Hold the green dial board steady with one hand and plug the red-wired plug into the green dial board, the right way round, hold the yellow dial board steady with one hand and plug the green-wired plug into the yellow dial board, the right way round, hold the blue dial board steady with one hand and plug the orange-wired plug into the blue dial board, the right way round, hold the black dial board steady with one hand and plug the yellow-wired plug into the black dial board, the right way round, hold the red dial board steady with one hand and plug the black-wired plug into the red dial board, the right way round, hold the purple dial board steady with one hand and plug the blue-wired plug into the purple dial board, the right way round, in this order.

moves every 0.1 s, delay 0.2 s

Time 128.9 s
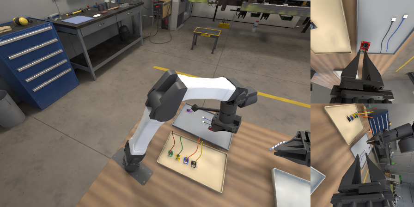C545 R603627312421544543468411532019 L570643346520597489573493568012

R488507499501493499500 L527479448505549484500
R487508499501493499500 L524478446505547483500
R485506501502494499500 L519478448504543484500
R483505502503495499500 L515480453504536486500
R482506504 L509485468502524490500
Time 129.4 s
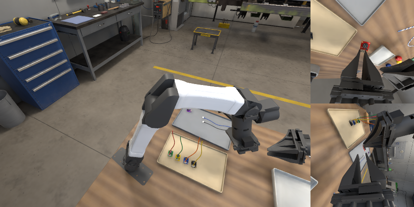C545 R598628312417543536464410524019 L582636323528593476595470493012

R483504505502499500500 L506489482501513493500
R488499504
R493496502
hold
hold
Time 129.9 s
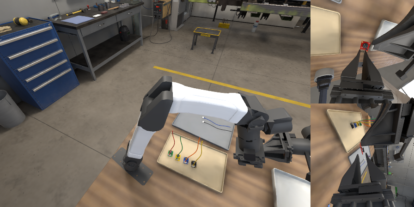C545 R592632314417543534462410522019 L585633313529591471586462466012

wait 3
R496495499
R494496498503499501500
R492497499
R490498501
R489498502
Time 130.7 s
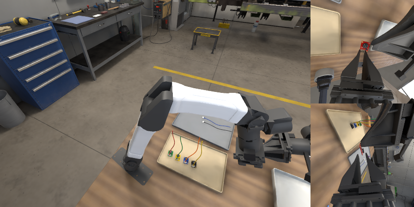C545 R591632314416543534463410522019 L585633313529591471586462466012

R488499503
R489499503
R491499503
R493498502502501501500
R493496501
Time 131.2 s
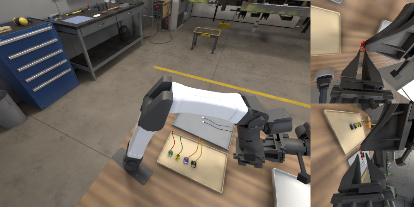C545 R587634315416543534462410521019 L585633313529591471586462466012

hold
R496495499
hold
R497496499502499500481
hold
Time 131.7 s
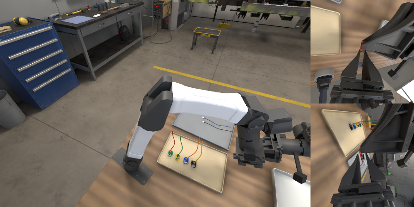C545 R585634315416542535463410521019 L585633313529591471586462466012

hold
hold
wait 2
L502493497499502497510
hold
hold
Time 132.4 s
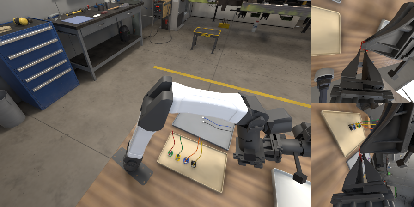C545 R585634315416542535464409521007 L585633313529591471586462466012

hold
R497499498498500500500 L499487505500497498500
R495505495491501502500 L494477517501490499500
R491508492481504505500 L492478536501480503500
R486509490470506507500 L494491558501468506500
R480506491463508510500 L494508571500460509496
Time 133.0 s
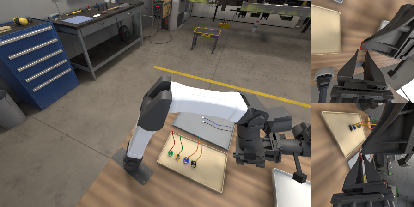C545 R584634314416543533465410527007 L584630316529592473589464472022

R476499495460509512500 L492522572498458513500
R474493498459509512500 L489531569497458514500
R474488500459509511500 L486537569497457514500
R473483502460510510500 L481540566497457514500
R474478503462510509500 L478540560497458514500
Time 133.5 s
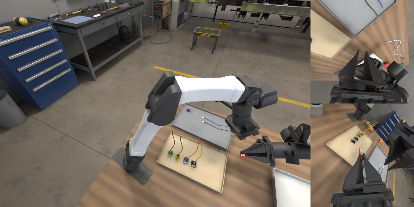C545 R574632313412543520488438577007 L581636348526596490591479535018

R475476502465508508500 L476539553497461513500
R479479501471507507500 L476538544497467512500
R484483502479505505500 L478535532498475511500
R490486502487503503500 L483532519498484509500
R494489500494501502500 L488524510498492507500
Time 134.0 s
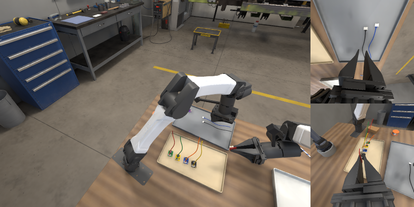C545 R564626315409540509506492600007 L572655374510599497555497584018

L494514505499496504500
hold
R498492500
hold
hold
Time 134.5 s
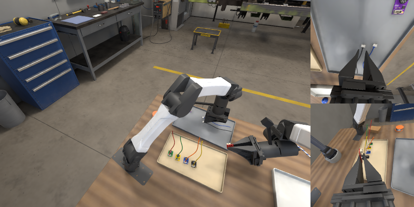C545 R562625315408539507508502600007 L569661377504600496546502589018

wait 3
L500508502500500502500
L501510503501501502500
L500511504
L501510504
L500512503500501502500
L497513502
L498512501
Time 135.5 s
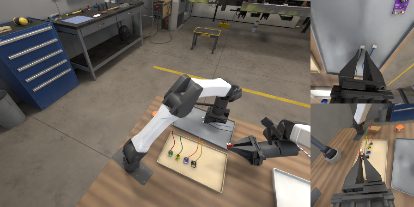C545 R562625315408539507508502600007 L569663377504600496546502589018

L498510501500500502500
hold
hold
L498508501
hold
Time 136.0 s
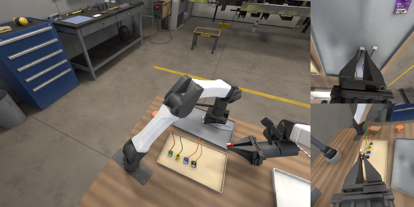C545 R562625315408539507508502600007 L569664377503600496547503588018

hold
L498496501501499500500
L498488500502499499500
L496494499501499501500
L494504499500499503500
L494508499499499504500
L494509499
L496509498
hold
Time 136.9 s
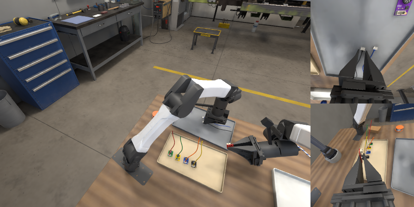C545 R562625315408539507508502600007 L568664377502600495546503589018

L495509499
hold
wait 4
L495509499499499504482
hold
hold
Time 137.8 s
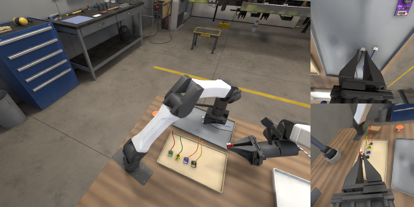C545 R562625315408539507508502600007 L568665377502600495546503589017

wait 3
L499483500501499500500
L501459498503497497500
L498444485502484494500
L496438468501470493500
L496440456499458491500
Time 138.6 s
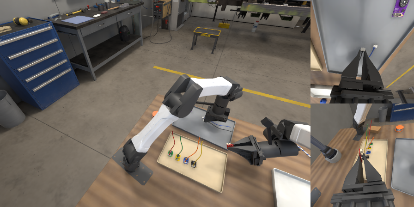C545 R562625315408539507508502600007 L568658375502600496542503591011

L497450449498453490500
L495460446494450492500
L496468446492450493500
L497470449490450492500
L498469452489451492500
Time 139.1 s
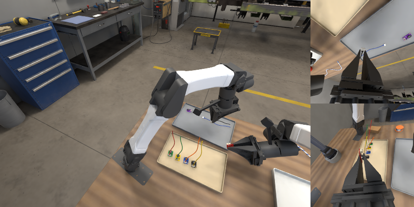C545 R562625315408539507508502600007 L566636354517598499470507595011

L500467457487452491500
L501468460486453491500
L500474465486458492500
L500481470488465493500
L501493476492475495500
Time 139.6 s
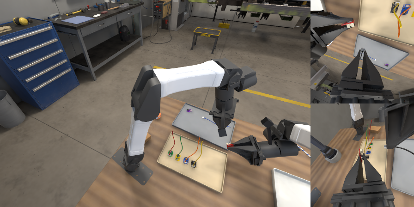C545 R562625315408539507508502600007 L565622333530595498412528539011

L501501480496484497500
L501503488
L500500495500497498500
hold
hold
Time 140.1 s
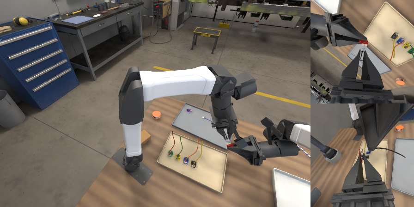C545 R562625315408539507508502600007 L565621324534594499406534506011

hold
hold
hold
hold
hold
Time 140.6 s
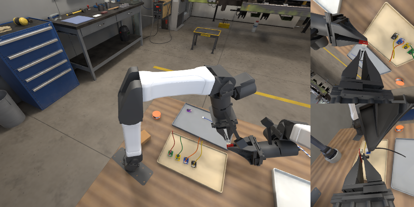C545 R562625315408539507508502600007 L565621324534594499406534506011

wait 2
R498494501500501501500 L500497498500501499500
R498495502 L500496495499503499500
R498495502501501502500 L500495495498503499500
R498495501501501502500 L500495495
R498496501
R498496501 L499496497
hold
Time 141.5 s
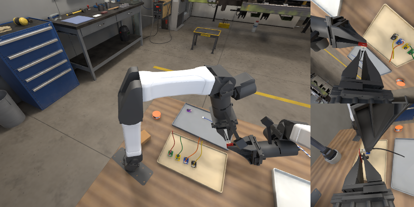C545 R562625316408538508509503600007 L565621323534594497406534507011

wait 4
R502494507502502502500 L493494480494504500500
R505493513504504503500 L487492463489508501500
R506490518505505505500 L481489447483511503500
R508488523506507506500 L476486433478514504500
R511486527507508507500 L471484421474516506500
R514484531508509508500 L467482412470519507500
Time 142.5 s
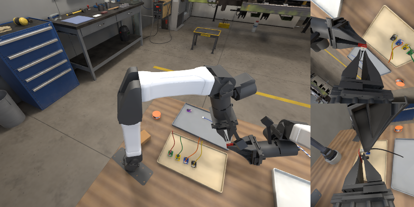C545 R563625316408538509511502599007 L564620321534594496406534507011

R515482533508510509500 L465479406466521507500
R516482535509510509500 L463477403463521508500
R517481536 L463477403
hold
L464477404
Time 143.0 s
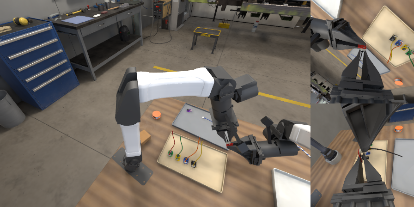C545 R563625316408538509511503599007 L563620320533594498406533507011

R516482537509511510500
hold
hold
R511486527507508508500 L476483426471517504500
R506490519506505505500 L488489450482512501500
R502494510504503504500 L494494472491508499500
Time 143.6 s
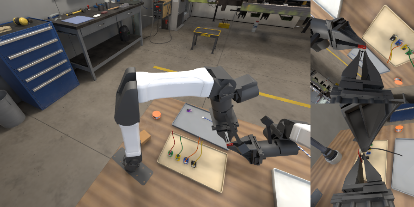C545 R563625316408538509510503599007 L563620320533594499406533507011

R498496502502501502500 L499497494498502498500
R496498496500499501500 L504499512505498498500
R495499491499498500500 L507500526510494497500
R496500491 L507500527511494497500
R496500492500498499500
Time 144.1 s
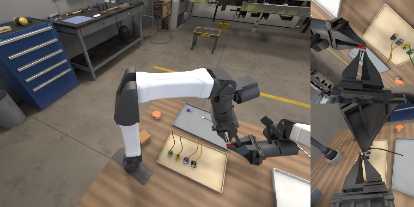C545 R562624315408538507509503600007 L564620322535594503406535507011

hold
hold
R499499497500499500512 L503499512505498498500
R501498500501501500500 L501498501501501499500
R501498501 L501498499
R502498500 L501499500
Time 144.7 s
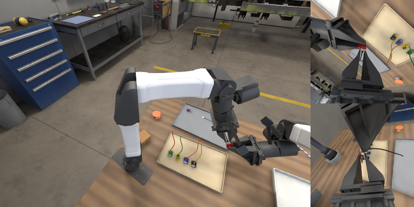C545 R562624315408538508509503600019 L564620321535594502406535507011

R512497498503499500500 L497503502504499499500
R527496498508499498500 L493510499506498501500
R548498501523500495500 L488525492513498508500
R562501501538500491500 L486536486520498513500
R566502500548498485500 L486539484526500514500
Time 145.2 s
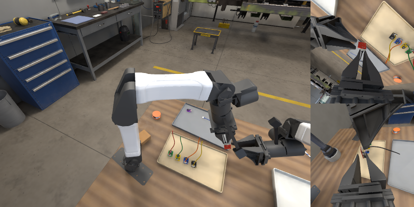C545 R571623314409539513508487599019 L562625320531595511405530509011

R565502499550497480500 L484538488530501513500
R565505497549497477500 L477537495534503513500
R563508496545497476500 L470535501535505512500
R549507496534498479500 L474537508529506510500
R533505498522499485500 L482539513520505508500
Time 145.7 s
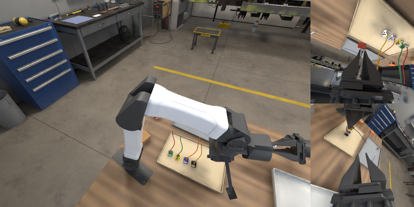C545 R600624313419543541492423564019 L555640315518584551402509520011

R518502499512500491500 L489537514511502505500
R508499500 L494530512
L498519508
R503497500
hold
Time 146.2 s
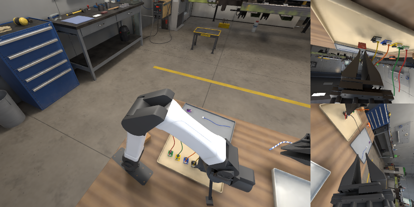C545 R610626312426544551477412542019 L550655320516571569403496526011

hold
hold
hold
hold
hold
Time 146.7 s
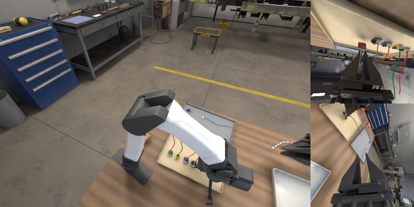C545 R610626312426544551477412542019 L550655320515571569403496525011

hold
hold
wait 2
L499507501501499501509
L499511498501499500500
L499512496500500500500
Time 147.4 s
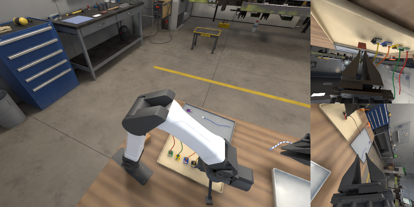C545 R610626312426544551477412542019 L550655320515571569403496526011

L499511495
L497510493500500501509
L494511492500500502500
L494511491
L495512491
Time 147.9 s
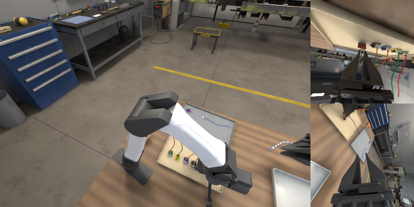C545 R610626312426544551477412542019 L549658318515571569403496525011

L496512492
L498512493499500501500
L498510495
L498508496499500501510
L498508496499499501507
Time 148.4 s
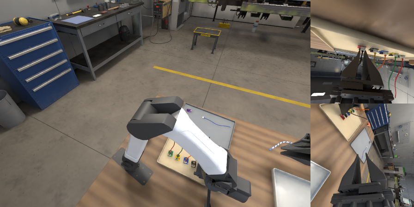C545 R610626312426544551477412542019 L549661316515571569403496525011

hold
L499507496498500500500
hold
hold
hold
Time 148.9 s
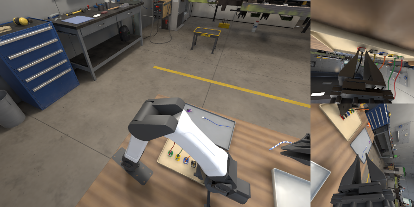C545 R610626312426544551477412542019 L549662316515571569403496525018

R503497500
hold
L499500496
L500485492499500499500
L504468486497500499500
L513458474492504501500
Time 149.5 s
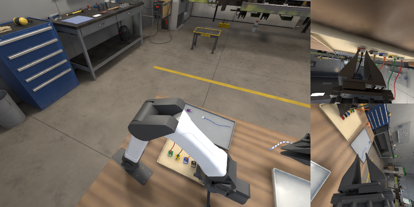C545 R610626312426544551477412542019 L548662315515570569403496525018

L522458465485510505505
L534469464479518509500
L542483474476525513500
L538495502479530518500
L529499531485531520500
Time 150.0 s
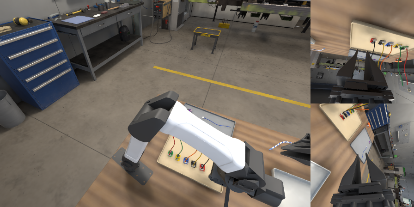C545 R610626312426544551477412542019 L560645301518587545412494546023

L522500551489530519500
L517501559491529516500
L508503565491528513500
L502506569491526511500
L498507571491524509500
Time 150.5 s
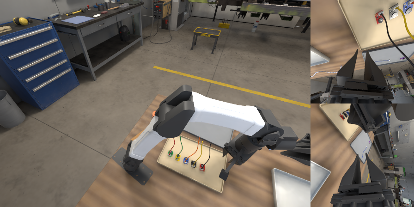C545 R610626312426544551477412542019 L570645324506597521450485585023

L496508571491523508500
L492509569491522506500
L488511566492520505500
L483511564492519503500
L480512564492519502500
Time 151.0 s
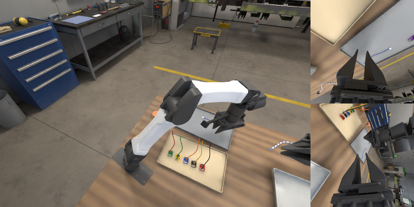C545 R610626312426544551477412542019 L568648358501600508487493599023

L477514565493518501500
L477516563493518499500
L480517556494516498500
L483519547495513497500
L486523531496509498500
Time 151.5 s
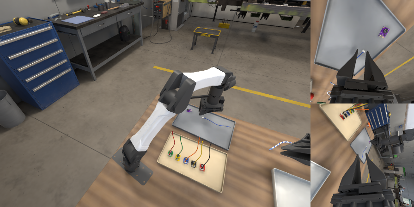C545 R610626312426544551477412542019 L559654389502600498518502598023

L490525516496506500500
L495521507
hold
hold
L500510498
